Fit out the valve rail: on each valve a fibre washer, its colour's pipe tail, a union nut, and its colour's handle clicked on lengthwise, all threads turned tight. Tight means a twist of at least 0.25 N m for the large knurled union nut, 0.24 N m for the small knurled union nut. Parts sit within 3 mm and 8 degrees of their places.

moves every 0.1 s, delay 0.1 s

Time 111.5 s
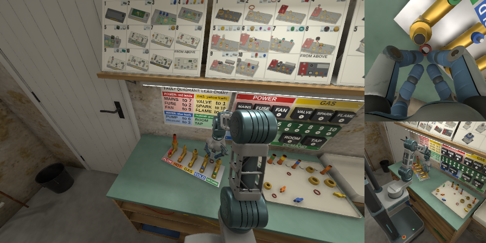C537 R550666382500600500409500540016t500483657i517500657m500517658r483500658e550559323

R500512499
R500518500
R500521500
R500519500
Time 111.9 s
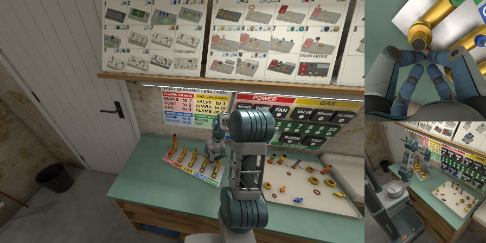C537 R550671381500600500409500540016t500483657i517500657m500517657r483500658e550560326

R500513500
R500507499
hold
hold
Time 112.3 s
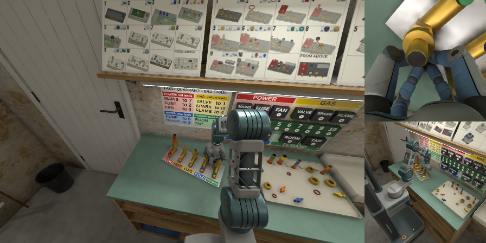C537 R550677381500600500409500540016t500483657i517500657m500517657r483500658e550562329

R500501500t500505500i496500500m500495500r505500500
hold
Rt500505500i495500500m500495500r506500500
Rt500506500i495500500m500494500r506500500
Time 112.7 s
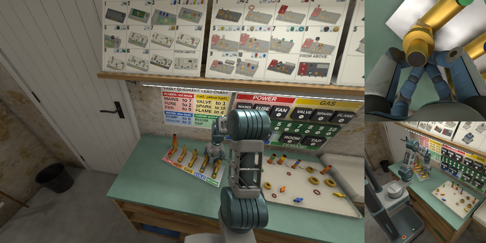C537 R550676382500600500409500541009t500487658i515500657m500514658r486500658e550562329

Rt500501500i500500499m500497500r506500500
Rt500504498i496500498m500496498r505500498
Rt500509494i487500493m500487492r513500492
Rt500515491i479500488m500479487r521500486
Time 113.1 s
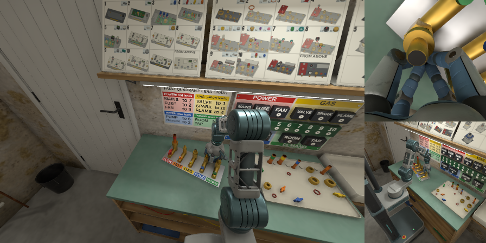C537 R550676382500600500409500541007t500487658i514500658m500513658r488500659e550562329

R500502499t500517490i476500486m500476485r524500484
R500498500
R500494500
R500489500
